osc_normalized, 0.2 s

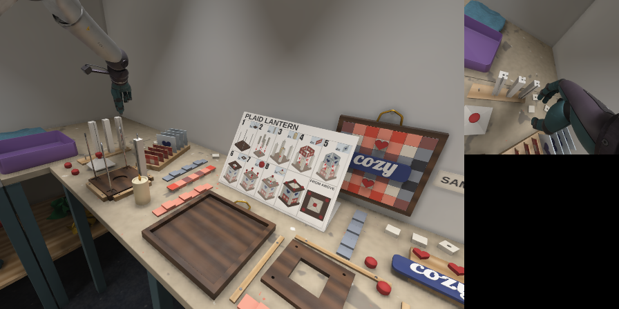R 591 352 232, 1 -1 -100, 32 95 -1, 40, tips 15 20 125, 24 74 125, 6 75 125, -10 40 66, -21 39 59. Base. Camera 239 -646 466, 67 62 -41, 69 -72 4

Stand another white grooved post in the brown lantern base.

[0.053, 0.285, -0.072, 0.000, -0.001, 0.309, 0.17, 0.000, 0.000, 0.000, 0.000, 0.000, 0.000, 0.000, 0.000, 0.000, 0.000, 0.000, 0.000, 0.000, 0.000, 0.000, 0.000, 0.000, 0.000]
